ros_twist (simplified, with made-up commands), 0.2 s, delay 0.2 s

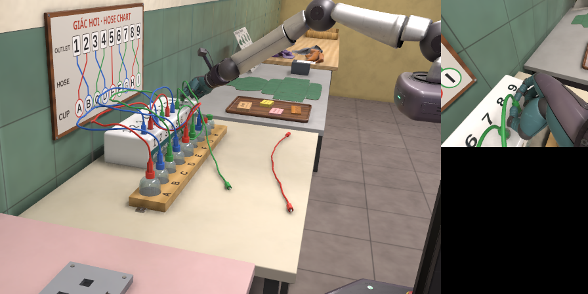R 867 -194 132, 71 25 -66, 29 -96 -5, 3, tips 17 34 107, 18 58 108, 7 45 62, -10 44 55, -22 42 51. Base. Camera 368 1385 566, 19 -92 -35, -97 -23 6

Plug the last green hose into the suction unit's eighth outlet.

twist: {linear: {x: 0.002, y: -0.001, z: -0.018}, angular: {x: 0.00, y: 0.00, z: 0.00}}
gripper: {position: 0.000}
thumb: {thumb_x: 0.000, thumb_y: 0.000, thumb_z: 0.000}
index: {index_x: 0.000, index_y: 0.000, index_z: 0.000}
middle: {middle_x: 0.000, middle_y: 0.000, middle_z: 0.000}
ring: {ring_x: 0.000, ring_y: 0.000, ring_z: 0.000}
little: {little_x: 0.000, little_y: 0.000, little_z: 0.000}
cmd_vel: {linear: {x: 0.000, y: 0.000}, angular: {z: 0.00}}
